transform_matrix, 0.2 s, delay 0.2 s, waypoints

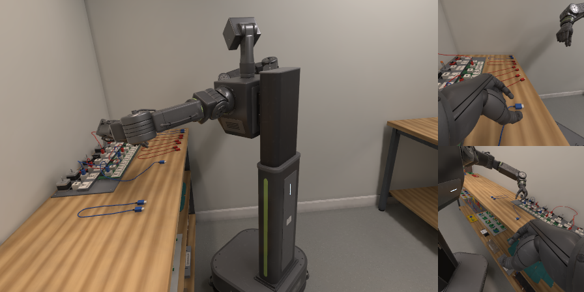R 331 -120 196, -45 14 -88, 29 96 0, 17, tips 12 19 105, 13 60 105, 5 36 63, -8 33 56, -18 32 50. L 391 331 131, -41 -56 -72, -81 59 0, 17, tips 12 -18 105, 13 -60 105, 6 -36 62, -9 -34 55, -18 -33 50. Base. Camera -612 932 526, 63 -69 -36, -75 -66 -6
right matrix: -0.842 0.294 -0.451 0.331 0.259 0.956 0.141 -0.120 0.473 0.002 -0.881 0.196; gripper: 0.017; thumb: 0.012 0.019 0.105; index: 0.013 0.060 0.105; middle: 0.005 0.036 0.063; ring: -0.008 0.033 0.056; little: -0.018 0.032 0.050
left matrix: -0.424 -0.806 -0.414 0.391 -0.579 0.592 -0.560 0.331 0.696 0.002 -0.718 0.131; gripper: 0.017; thumb: 0.012 -0.018 0.105; index: 0.013 -0.060 0.105; middle: 0.006 -0.036 0.062; ring: -0.009 -0.034 0.055; little: -0.018 -0.033 0.050
base: 0.000 0.000 0.000

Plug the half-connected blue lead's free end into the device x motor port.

right matrix: -0.843 0.292 -0.451 0.330 0.258 0.956 0.138 -0.120 0.471 0.000 -0.882 0.196; gripper: 0.016; thumb: 0.013 0.019 0.105; middle: 0.005 0.036 0.062; little: -0.017 0.032 0.050
left matrix: -0.423 -0.806 -0.414 0.391 -0.579 0.592 -0.560 0.330 0.696 0.003 -0.718 0.131; gripper: 0.018; thumb: 0.013 -0.018 0.105; middle: 0.006 -0.036 0.063; little: -0.018 -0.033 0.049
base: -0.016 0.032 -0.138
